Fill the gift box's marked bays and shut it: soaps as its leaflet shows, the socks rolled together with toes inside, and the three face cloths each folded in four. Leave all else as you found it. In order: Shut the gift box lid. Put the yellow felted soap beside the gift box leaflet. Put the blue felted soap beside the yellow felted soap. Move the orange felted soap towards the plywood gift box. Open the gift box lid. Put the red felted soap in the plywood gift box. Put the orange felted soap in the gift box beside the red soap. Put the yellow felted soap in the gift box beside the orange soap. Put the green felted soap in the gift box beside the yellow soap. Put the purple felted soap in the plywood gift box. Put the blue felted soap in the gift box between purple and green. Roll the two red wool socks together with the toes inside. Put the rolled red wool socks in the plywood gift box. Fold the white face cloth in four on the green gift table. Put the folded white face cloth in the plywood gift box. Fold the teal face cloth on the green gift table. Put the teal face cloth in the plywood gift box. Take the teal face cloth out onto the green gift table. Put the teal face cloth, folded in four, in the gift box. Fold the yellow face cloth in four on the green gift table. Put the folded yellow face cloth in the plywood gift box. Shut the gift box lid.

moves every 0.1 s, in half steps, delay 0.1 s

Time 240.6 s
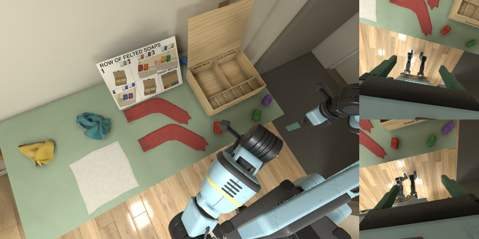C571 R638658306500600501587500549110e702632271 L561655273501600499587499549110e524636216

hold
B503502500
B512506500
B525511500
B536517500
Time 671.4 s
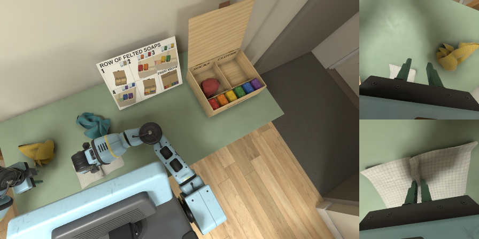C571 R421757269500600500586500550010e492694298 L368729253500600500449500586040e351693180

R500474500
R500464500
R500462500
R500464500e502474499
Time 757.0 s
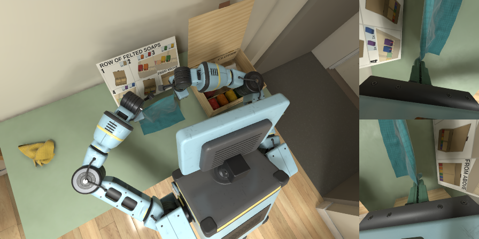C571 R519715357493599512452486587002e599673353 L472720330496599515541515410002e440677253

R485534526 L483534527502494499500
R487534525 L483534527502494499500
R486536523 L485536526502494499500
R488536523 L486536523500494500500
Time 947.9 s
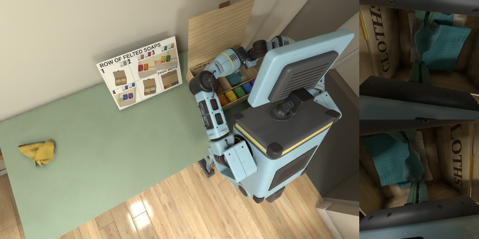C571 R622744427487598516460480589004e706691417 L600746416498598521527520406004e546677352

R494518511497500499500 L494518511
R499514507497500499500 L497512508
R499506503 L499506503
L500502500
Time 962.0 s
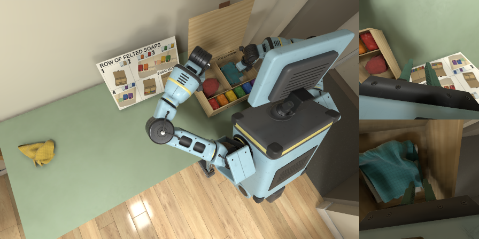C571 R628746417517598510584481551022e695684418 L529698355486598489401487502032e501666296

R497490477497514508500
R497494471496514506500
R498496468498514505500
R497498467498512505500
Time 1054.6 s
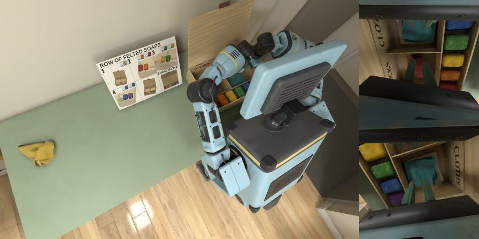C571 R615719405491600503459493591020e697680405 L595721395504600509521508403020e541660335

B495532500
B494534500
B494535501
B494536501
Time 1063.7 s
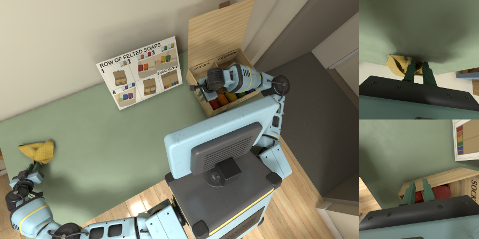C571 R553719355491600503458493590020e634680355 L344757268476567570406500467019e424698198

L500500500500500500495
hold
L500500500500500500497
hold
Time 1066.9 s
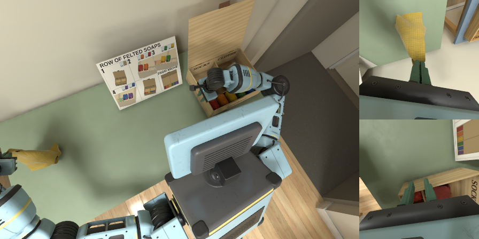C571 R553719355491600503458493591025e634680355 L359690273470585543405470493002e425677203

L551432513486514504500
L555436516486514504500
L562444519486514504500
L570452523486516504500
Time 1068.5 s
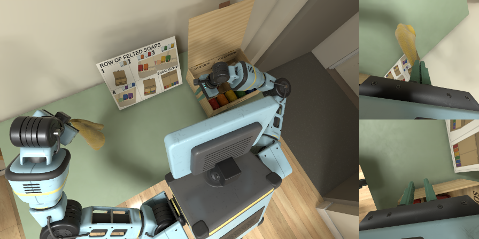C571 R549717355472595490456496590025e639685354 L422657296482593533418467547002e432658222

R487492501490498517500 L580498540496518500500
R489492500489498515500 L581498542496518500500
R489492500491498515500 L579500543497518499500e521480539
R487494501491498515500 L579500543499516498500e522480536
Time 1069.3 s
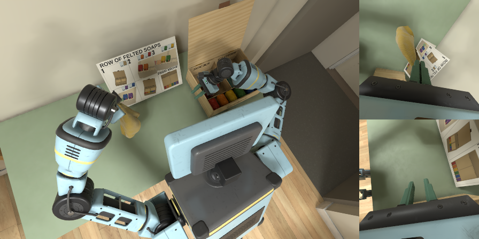C571 R543713356449582475454498589025e643691354 L461657315492594532434471569002e442650240

R487490501490498517500 L579500543497516499500
R490492502489498515500 L580500545500518500500
R489492500489498515500 L580500545500518500500
R489492500491498515500e507508497 L574500543499516498500e544486542
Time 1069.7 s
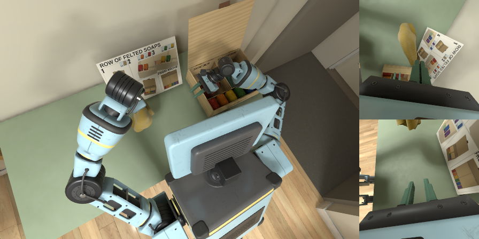C571 R541711356440573467452500588025e644695353 L479657324496595531443472577002e450648251

R492494501492500512500 L560500533499512498500
R494494500495500509500 L540500522500508500500
L520500511500506500500
hold
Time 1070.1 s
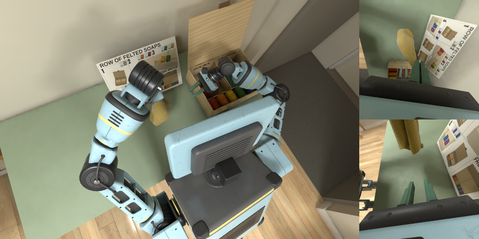C571 R539710356434565463452500587025e645697353 L492657331500595531450473582002e458645259

hold
hold
hold
hold
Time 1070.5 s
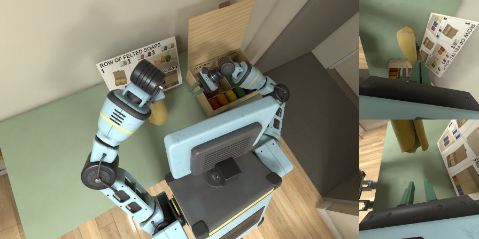C571 R539710356433565463451500587025e645697353 L493657332500595531452473583002e459645260

hold
hold
hold
hold
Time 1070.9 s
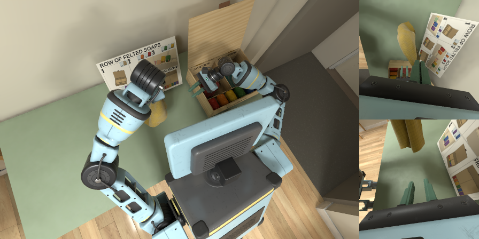C571 R539710356433565463451500587025e645697353 L493657332500595531452473583002e459645260

hold
hold
hold
hold
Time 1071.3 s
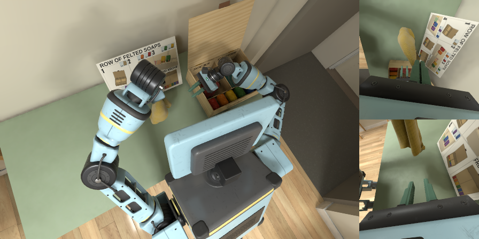C571 R539710356433565463451500587025e645697353 L493657332500595531452473583002e459645260

hold
hold
hold
hold
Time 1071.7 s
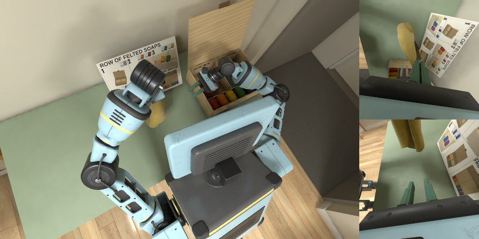C571 R539710356433565463451500587025e645697353 L493657332500595531452473583002e459645260

hold
hold
hold
hold
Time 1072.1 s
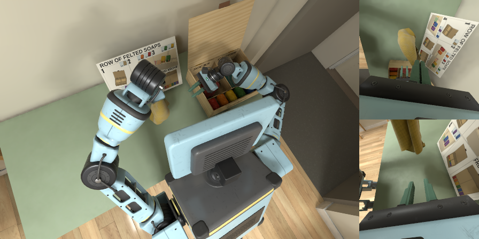C571 R539710356433565463451500587025e645697353 L493657332500595531452473583002e459645260

hold
hold
hold
hold
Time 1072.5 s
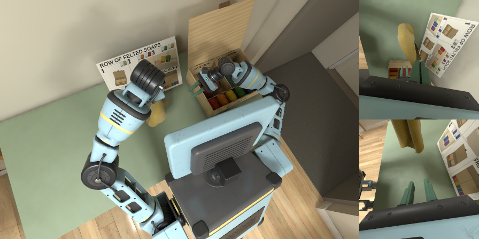C571 R539710356433565463451500587025e645697353 L493657332500595531452473583002e459645260

hold
hold
hold
hold
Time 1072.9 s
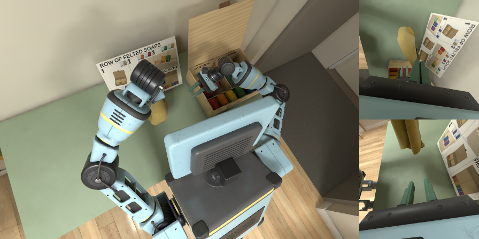C571 R539710356433565463451500587025e645697353 L493657332500595531452473583002e459645260

hold
hold
hold
hold
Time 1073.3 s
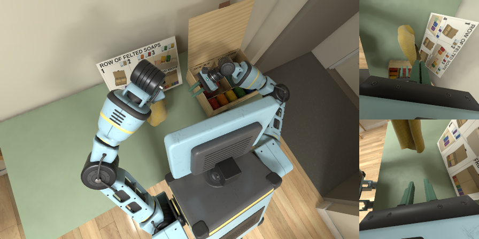C571 R539710356433565463451500587025e645697353 L493657332500595531452473583002e459645260

hold
hold
hold
hold
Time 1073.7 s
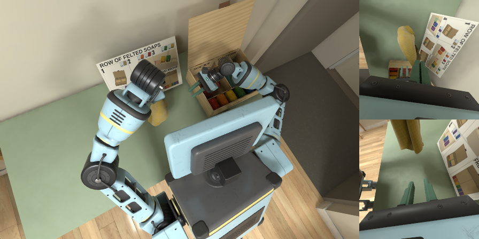C571 R539710356433565463451500587025e645697353 L493657332500595531452473583002e459645260

hold
hold
hold
hold
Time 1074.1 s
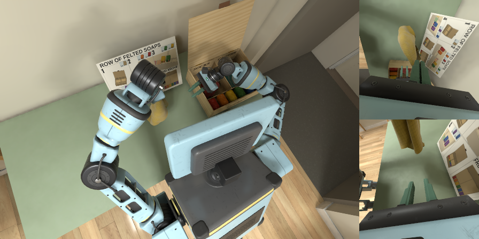C571 R539710356433565463451500587025e645697353 L493657332500595531452473583002e459645260

hold
hold
hold
hold
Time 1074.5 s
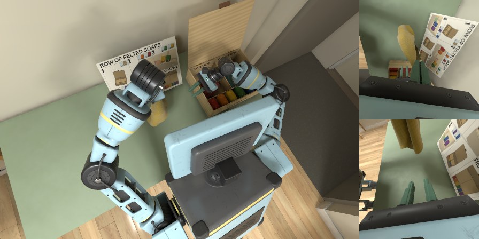C571 R539710356433565463451500587025e645697353 L493657332500595531452473583002e459645260

hold
hold
hold
hold
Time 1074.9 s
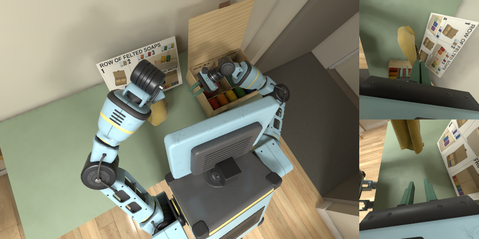C571 R539710356433565463451500587025e645697353 L493657332500595531452473583002e459645260

hold
hold
hold
hold
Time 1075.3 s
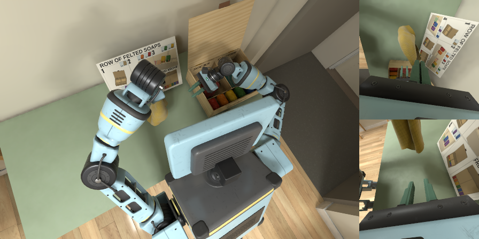C571 R539710356433565463451500587025e645697353 L493657332500595531452473583002e459645260

hold
hold
hold
hold
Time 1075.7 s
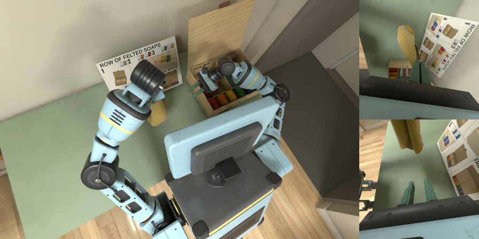C571 R539710356433565463451500587025e645697353 L493657332500595531452473583002e459645260

hold
hold
hold
hold
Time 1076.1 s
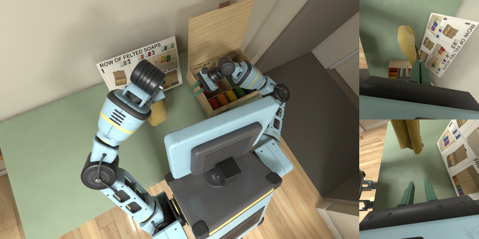C571 R539710356433565463451500587025e645697353 L493657332500595531452473583002e459645260

hold
R499500498498502501500 L499500503500490496500
R500500496499506503500 L500500506501480493500
R501500493501508502500 L503500507502474490500
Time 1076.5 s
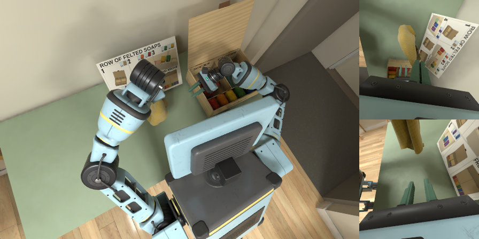C571 R538710356433564463452500588025e646697353 L493657332501595531447474581002e459645260

R502498490500510500500 L504500509502468488500
R500498489500510500500 L502500510501466487500
R500498489500510500500 L502500510503466486500
R500498489500510500500 L502498510503464486500
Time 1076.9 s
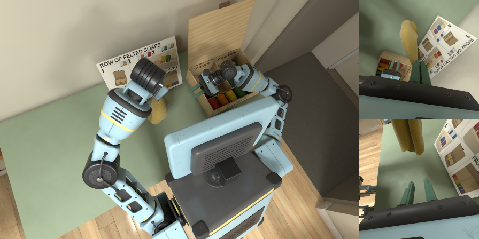C571 R539710353430564469459500591025e649696352 L494657334502595532427479565002e460645260

R499498492501510502500 L503498507501464487500
R501500491499510503500 L504500509502466488500
R501500491498510501500 L504500509502466488500
R498498490500510500500 L504500509501464487500
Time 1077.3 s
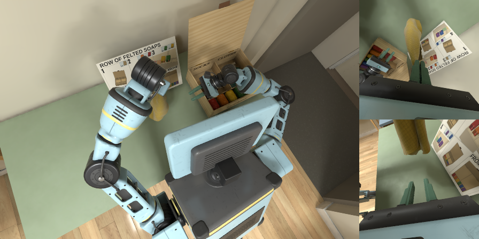C571 R539710351427563474467500594025e651696350 L494657336502594533410487542002e461644261

R496498491500512500500 L502500510503464486500
R496500491500512500500 L502500510503466488500
R498500490500510500500 L504500509502466488500
R498498490501510502500 L504500509501466487500
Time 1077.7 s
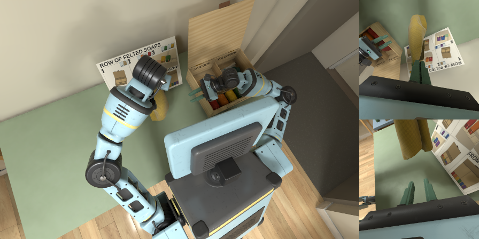C571 R538709350425563480474500597025e653695350 L495657338502594535402495520002e462644261

R497498493501510502500 L504498509501466487500e508492499
R496498491500510500500 L504498509501464487500e510490498
R496500491498510501500 L504500509502464488500
R494500492498510501500 L504502509502466488500
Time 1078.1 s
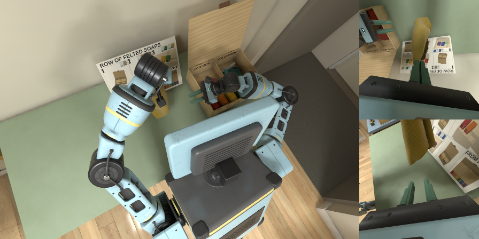C571 R537709347423563486482500598025e654694349 L496656340502593536400505492002e464642261

R494500492500510500500 L504500509503466486500
R494500492500510500500 L504498509503466486500
R496500491500510500500 L504498509501466487500
R495498493501510502500e502488499 L506500508501464487500
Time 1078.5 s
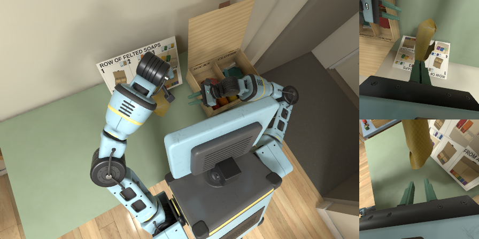C571 R536709346422562492489500599025e654693349 L497656342502593537407515467002e465642262

R495498493501510502500 L506500508502464488500
R495500493500512500500 L506500508501466487500
R492500492500512500500 L505500511502468484500
R492500492500510500500 L505500511502468484500
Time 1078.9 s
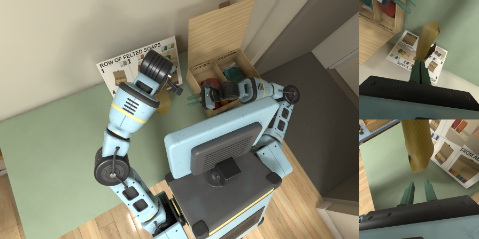C571 R535709344421561498498500600025e653691349 L498656344501593538421524443002e467641262

R492500492500510500500 L506500508502466484500
R493500494500510500500 L508500508502466484500e501504508
R493500494500510500500 L506500508501466482500e501508513
R491502493500510500500 L505502511499468483500
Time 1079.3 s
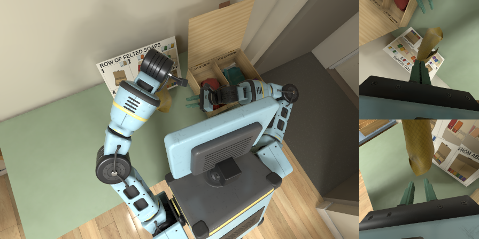C571 R533709343421561505506500600025e651690350 L499656346502592539442533425002e468641264

R491502493500510500500 L506500510500468485500
R491500493500510500500 L508498508502466484500
R490500491500510500500 L508500508502466484500
R490500491500510500500 L506500508502466484500
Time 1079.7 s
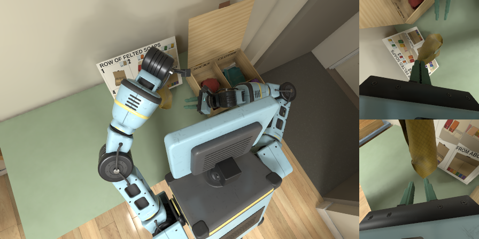C571 R531709341422561512515500599025e648689352 L501656349504592540471539413002e469642265

R491500493500512500500 L506500510502466484500
R490500491500512500500 L508500510502468484500e503508512
R488502492500510500500 L508500510502468484500e502512514
R486502493501510502500 L506500510499466483500
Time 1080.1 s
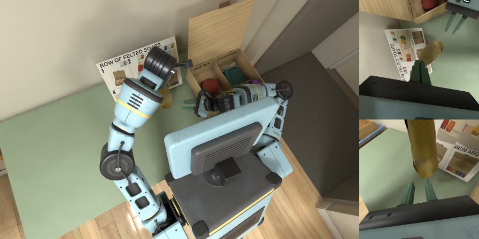C571 R528709339423561518523500597025e643688353 L503656351505591542499542409002e470642266

R488500492501510502500 L506500508499466483500
R487500490500510500500 L508500508502466484500
R487500490500510500500 L508500510502468484500
R485500491500510500500 L506500510502468484500
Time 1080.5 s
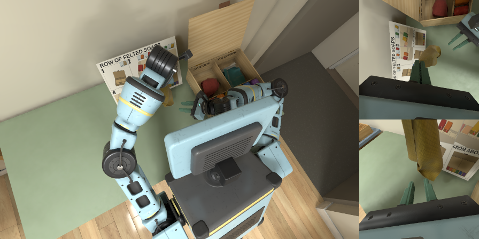C571 R525709337424560524531500595025e637688355 L504656353505590543528540413002e472643267

R486500493500512500500 L506500510502466484500
R486502493500512500500e467488505 L508498510502466484500
R486502493502510499500 L508498508500468485500
R489500494502508499500 L507500506501474487500
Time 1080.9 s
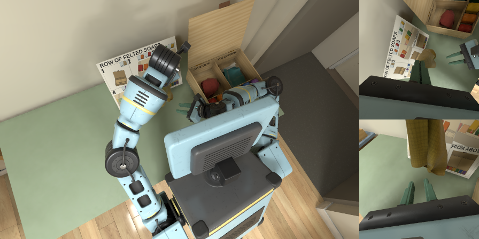C571 R523709336426560530538501592025e630686357 L506656355505589545551536422002e473642268

R492500497 L504500505501482491500
R497500499500502500500 L502500504500492496500
hold
hold
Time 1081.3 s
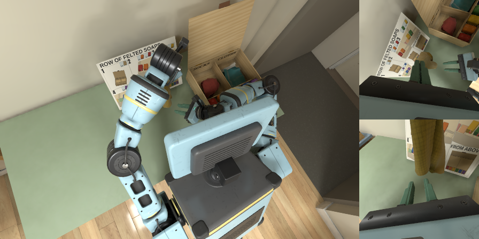C571 R521709335428560533542500591025e626685357 L507656356505589545564532430002e475642269

hold
hold
hold
hold
